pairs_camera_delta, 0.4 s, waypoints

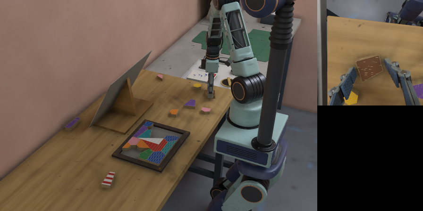R 258 -76 2081, 1 85 53, -9 53 -84, 71. Base. Camera 1086, -1 -84 -54

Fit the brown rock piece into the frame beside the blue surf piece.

position x=+0 y=+0 z=+0 rotation rx=+0.0 ry=-0.4 rz=-0.3 grip=-22 | base forward=+0 left=+0 turn_left=+0.0
